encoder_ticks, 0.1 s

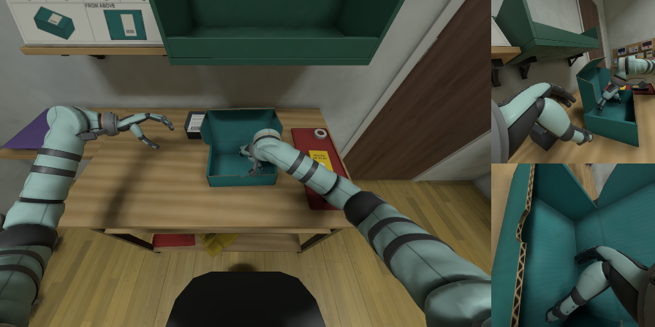R joints 56 22 -44 91 54 -90 35, 563 -23 802, 13 -23 -96, 71 70 -7, 81, tips 13 -15 101, 18 93 102, 3 94 103. L joints 37 49 1 86 133 -89 6, 540 257 957, -14 -66 -73, -74 57 -37, 59, tips 13 -4 105, 18 -75 105, 3 -75 105. Torso joints 201. Base. Head 0 43. Camera 170 1 1313, 60 0 -80, 0 -100 0
2682,2303,1548,3085,2668,1029,2449,81,13,-15,101,18,93,102,3,94,103,2466,2603,2060,3028,3565,1034,2121,59,13,-4,105,18,-75,105,3,-75,105,201,0,0,2048,2048,2535

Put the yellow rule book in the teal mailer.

2682,2303,1548,3089,2669,1023,2454,81,13,-15,101,18,94,102,3,95,103,2467,2603,2060,3026,3565,1034,2120,59,13,-4,105,17,-76,105,3,-76,105,201,0,0,2048,2048,2535
